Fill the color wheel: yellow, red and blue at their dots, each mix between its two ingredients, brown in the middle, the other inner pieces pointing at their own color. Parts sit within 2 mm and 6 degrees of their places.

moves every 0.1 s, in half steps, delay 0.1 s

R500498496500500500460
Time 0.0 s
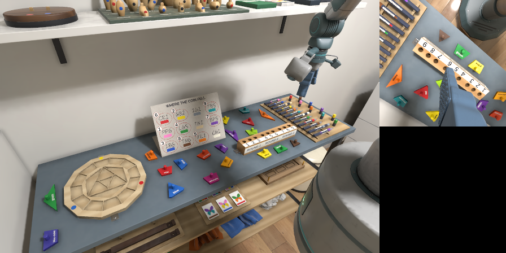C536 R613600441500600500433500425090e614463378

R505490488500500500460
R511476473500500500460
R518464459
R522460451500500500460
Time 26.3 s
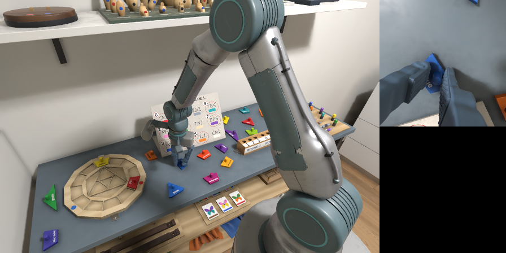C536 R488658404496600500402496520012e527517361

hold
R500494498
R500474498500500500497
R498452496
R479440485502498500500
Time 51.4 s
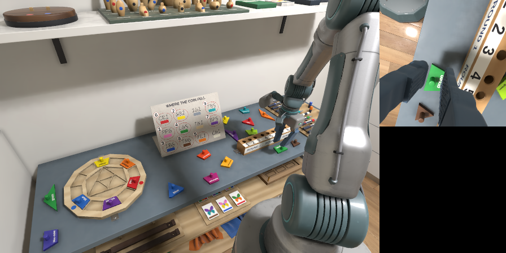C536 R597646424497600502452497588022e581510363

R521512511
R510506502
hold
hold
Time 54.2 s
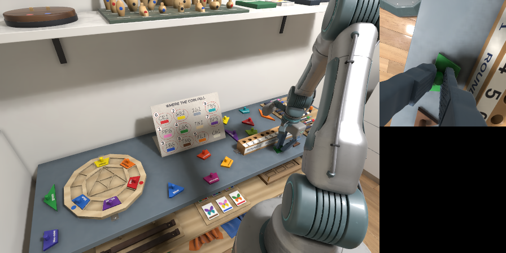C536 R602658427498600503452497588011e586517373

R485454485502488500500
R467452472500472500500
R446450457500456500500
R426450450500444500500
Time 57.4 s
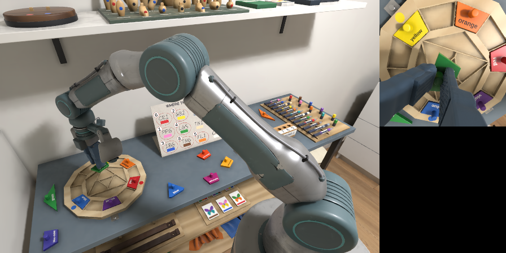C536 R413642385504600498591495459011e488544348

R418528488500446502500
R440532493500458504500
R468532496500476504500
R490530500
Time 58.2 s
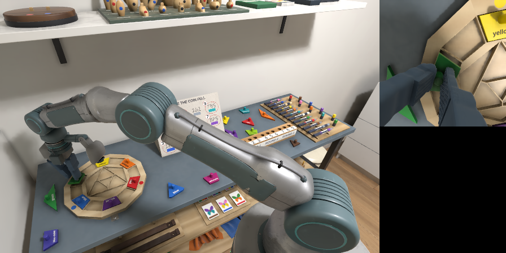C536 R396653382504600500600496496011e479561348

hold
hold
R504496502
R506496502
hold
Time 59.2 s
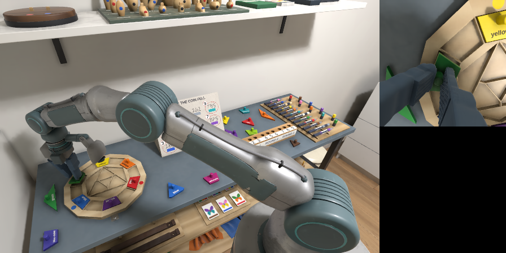C536 R397652382503600500600497497011e479560348

R506504500
R504508500
R504512500
R504510500
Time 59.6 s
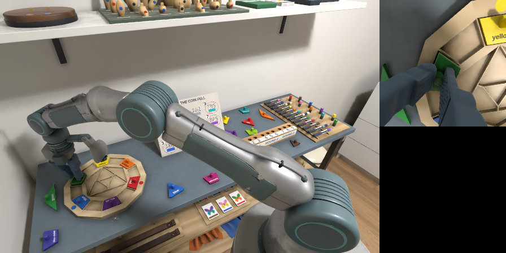C536 R397654382504600500600496501011e479560348

R502506500
R504506500
hold
hold
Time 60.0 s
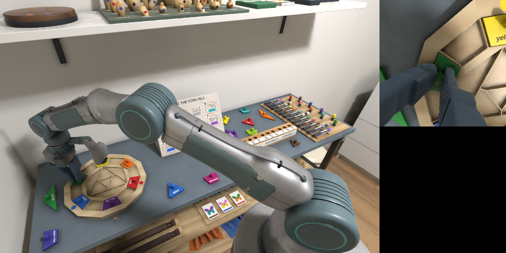C536 R397656382503600500600497501011e479561349

R504500498500500500511
hold
hold
hold
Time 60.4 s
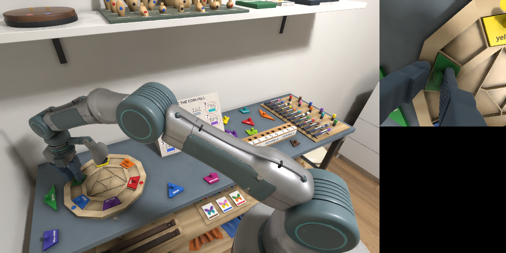C536 R397656382503600500600497501022e479561349

R504486500
R504462500
R522444503
R554444507
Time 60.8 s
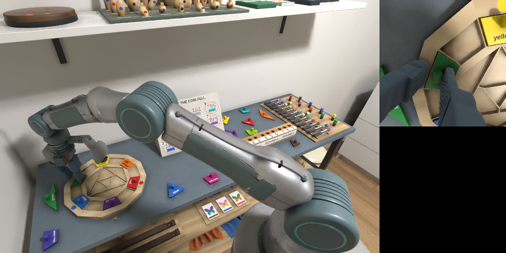C536 R397653382504600500600496501022e479560348

R589458514
R615476520
R631490523500502500500
R635496521
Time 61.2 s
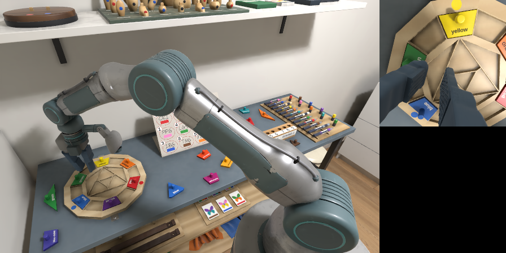C536 R414645385503600500600497501022e491541349

R635496521
R633496521
R633496521
R635496523498502498500
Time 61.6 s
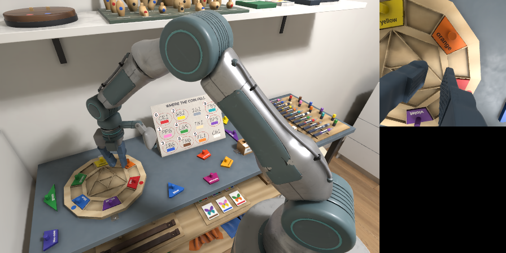C536 R442645390502600500600498500022e506525350

R635498523
R633498523
R633496521
R633496523500502496500
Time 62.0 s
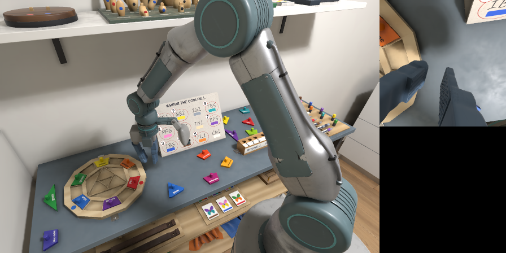C536 R470645395502600499600498499022e522515351

R633498523
R631498523500502498500
R633496523
R633498521
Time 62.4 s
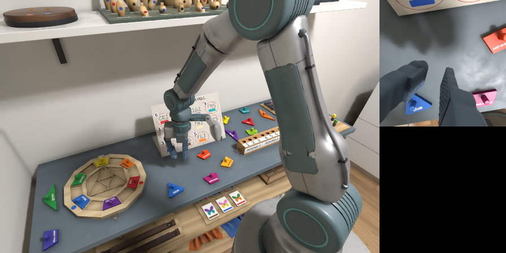C536 R498645400502600499600498498022e536509352

R629498520
R621498520
R609502519502502498500
R591508517
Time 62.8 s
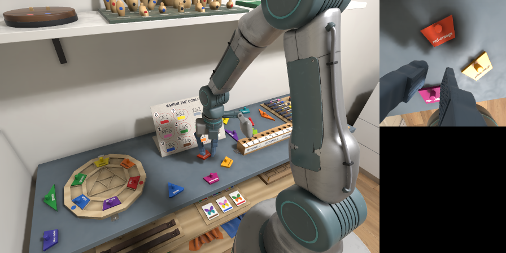C536 R528645405502600499600498498022e551505352

R566514511
R540520508500500496500
R520516503
R508506502
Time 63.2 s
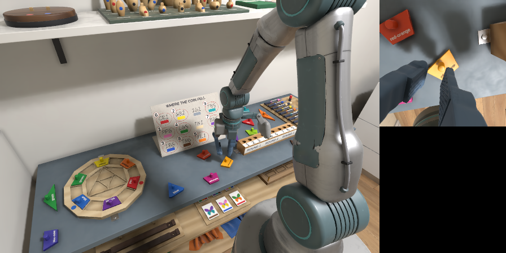C536 R540648407502600500600498497022e554506355

hold
R500498498
hold
hold
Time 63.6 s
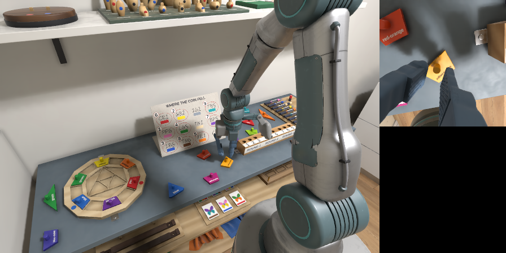C536 R541649407503600500600497497022e554506356

hold
R498498496
hold
R498498496
hold
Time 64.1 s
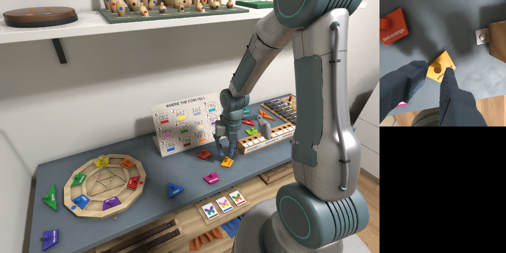C536 R540649407504600500600496497022e554506356

hold
R500518498
R502538498
R502544498
R500534496
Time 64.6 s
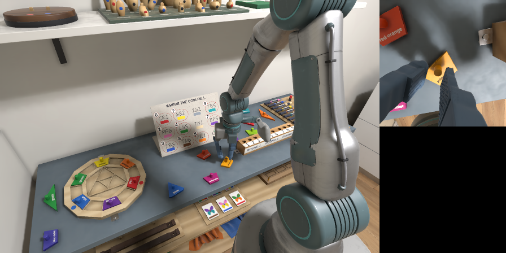C536 R540655407504600499600496497022e552509362

R500518496
hold
hold
R500500498500500500487
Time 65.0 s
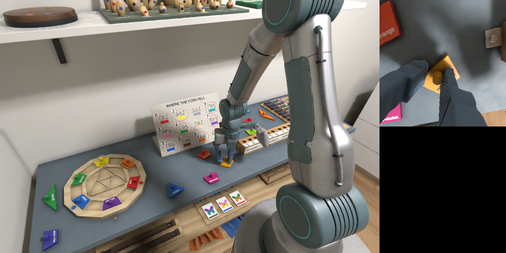C536 R540658407504600500600496497022e551511364

hold
hold
hold
hold
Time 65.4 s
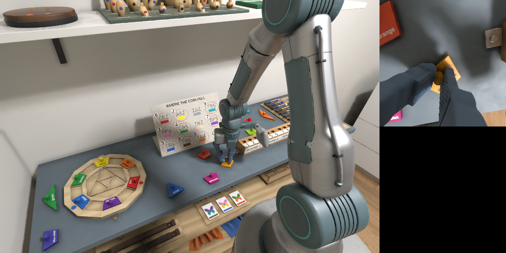C536 R540658407504600500600496497011e551511364

hold
R500486498500500500497
R500464498
R488444499500504500500
R464436498500510500500
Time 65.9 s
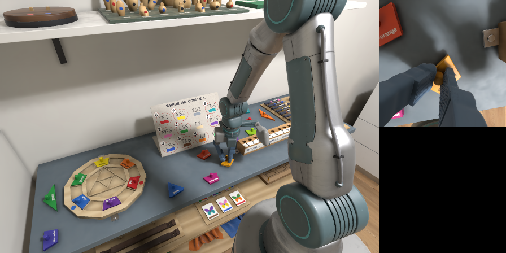C536 R540655407504600500600496497011e552509361

R436448499500518500500
R410468498500522500500
R396486499500524500500
R392494499500528502500
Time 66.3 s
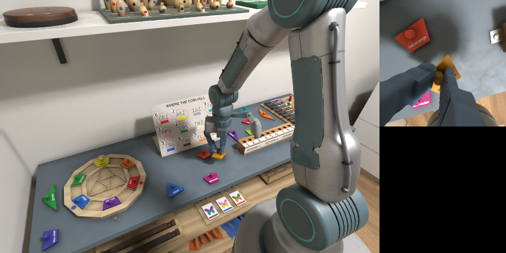C536 R528645407504600500599496486011e549506354

R392498499500530502500
R392498499500530502500
R392500499500532502500
R392500499500534502500
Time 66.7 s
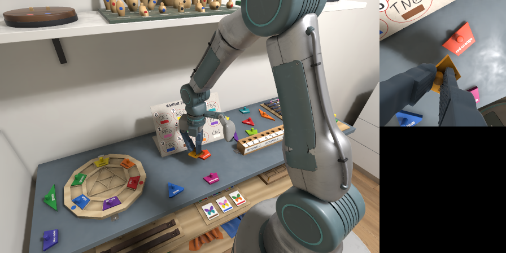C536 R505645407504600499594496465011e538509355

R392498499500534502500
R392498499500534502500
R392500499500534502500
R392500499502534502500
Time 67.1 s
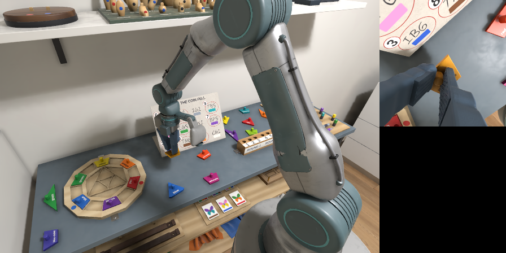C536 R479644407504600498580496440011e524517357

R392500499502532502500
R392498501500532502500
R392498501500530502500
R392500501500530502500
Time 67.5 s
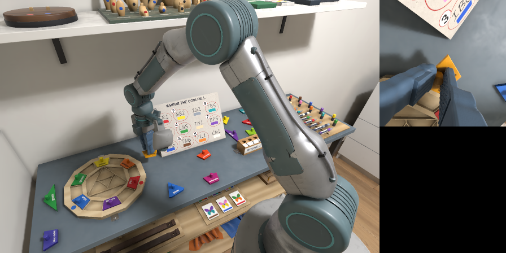C536 R459645406504600497566496425011e514523358

R394502499502528502500
R394504499502524504500
R406510499502520504500
R426522500500516502500
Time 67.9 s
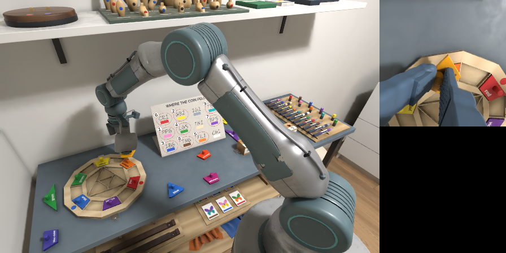C536 R436645406503600497549496413011e502535360

R454530500500510502500
R482532501
R498522500
R504508500
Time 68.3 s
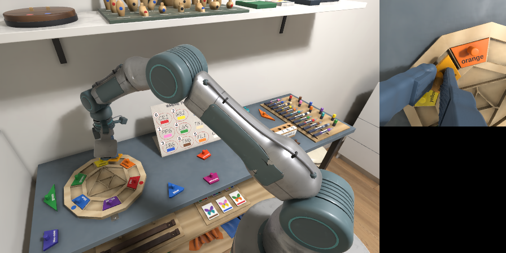C536 R424652406502600497542496409011e494545361

hold
hold
R502498500
R504500500
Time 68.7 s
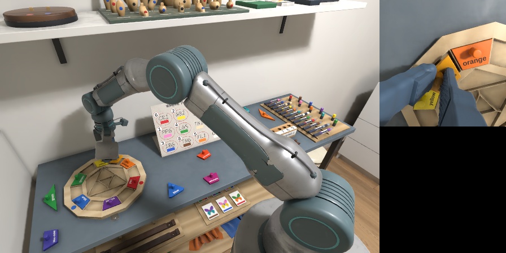C536 R425652406501600497542497409011e495545361

R506504498500502500500
R506508498
R504512498
R502512500
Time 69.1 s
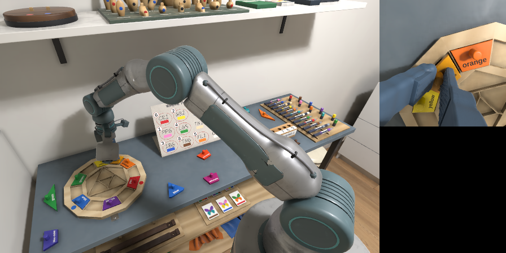C536 R425654406501600497541497409011e494545361

R502510500
R502508500
hold
R502500498
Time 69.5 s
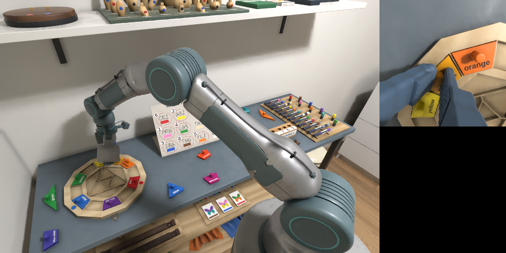C536 R425656406501600497541497409011e494546362

hold
hold
R502500498500500500511
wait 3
R502486498
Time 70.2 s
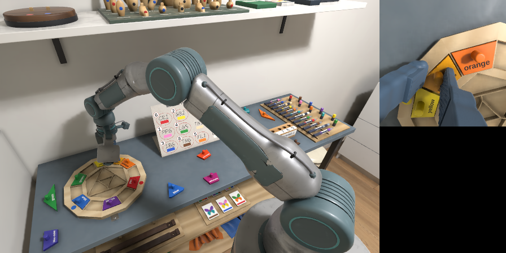C536 R425656406501600497541497409022e494546362

R502464498
R522444497500502500500
R554442497500506500500
R586452498500508500500
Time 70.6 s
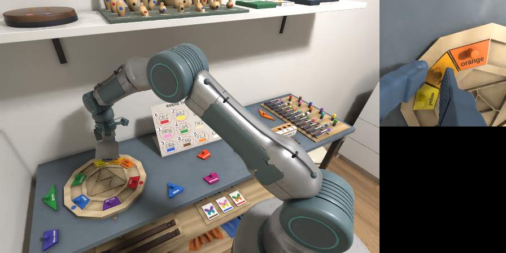C536 R426650406502600497541496409022e496542361

R604466497500510500500
R612478498500510500500
R616484498500510498500
R616490500500508498500
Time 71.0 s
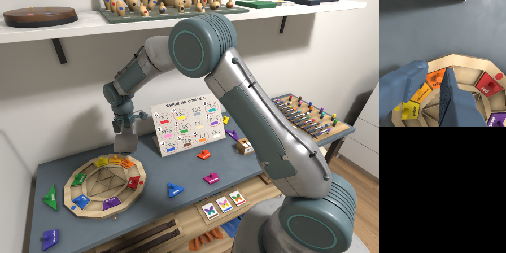C536 R450643406500600497533497406022e513524358

R616492502500508498500
R616494508498510498500
R613498516498510498500
R613502522500510498500
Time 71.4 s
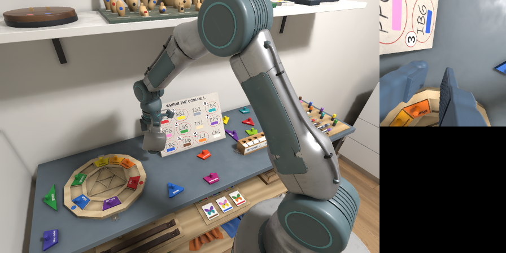C536 R471642407500600497528497404022e523517357

R613504524500508500500
R613506524500508500500
R613510524500510498500
R601514523500510498500
